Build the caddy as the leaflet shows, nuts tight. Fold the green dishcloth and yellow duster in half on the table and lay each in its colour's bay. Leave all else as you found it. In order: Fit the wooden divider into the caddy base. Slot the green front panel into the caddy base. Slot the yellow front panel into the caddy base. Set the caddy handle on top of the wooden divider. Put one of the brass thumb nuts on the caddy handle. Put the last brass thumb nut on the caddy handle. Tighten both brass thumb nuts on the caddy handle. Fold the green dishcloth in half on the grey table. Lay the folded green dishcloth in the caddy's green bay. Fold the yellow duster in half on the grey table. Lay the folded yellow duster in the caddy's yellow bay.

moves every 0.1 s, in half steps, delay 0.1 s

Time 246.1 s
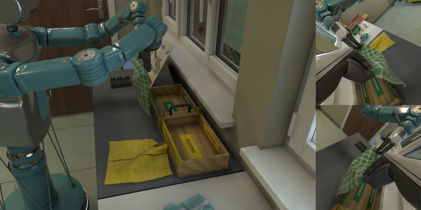C531 R494616515500600500478501597000t515542623i520555625m504554625e453584444 L484615556500600500477500597000t516458622i521444624m504446624e422601592

hold
hold
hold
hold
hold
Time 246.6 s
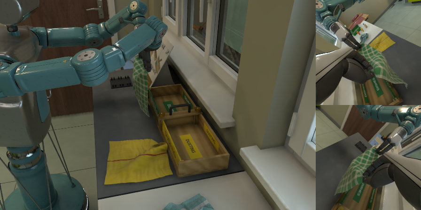C531 R494616515500600500478501597000t515542623i520555625m504554625e453584444 L484616556500600500477500597000t516458622i521444624m504446624e422601592

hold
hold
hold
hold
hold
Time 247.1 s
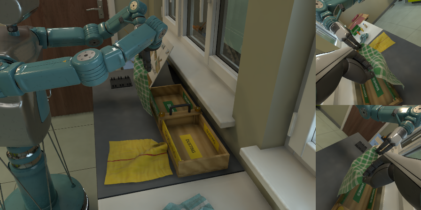C531 R494616515500600500478501597000t515542623i520555625m504554625e453584444 L484615556500600500477500597000t516458622i521444624m504446624e422601592

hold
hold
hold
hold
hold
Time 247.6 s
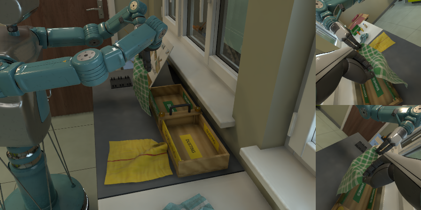C531 R494616515500600500478501597000t515542623i520555625m504554625e453584444 L484616556500600500477500597000t516458622i521444624m504446624e422601592

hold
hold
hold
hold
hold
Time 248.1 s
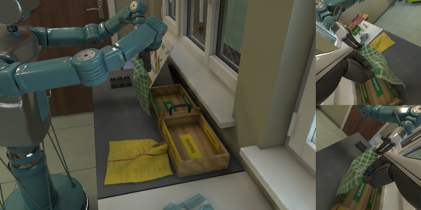C531 R494616515500600500478501597000t515542623i520555625m504554625e453584444 L484616556500600500477500597000t516458622i521444624m504446624e422601592

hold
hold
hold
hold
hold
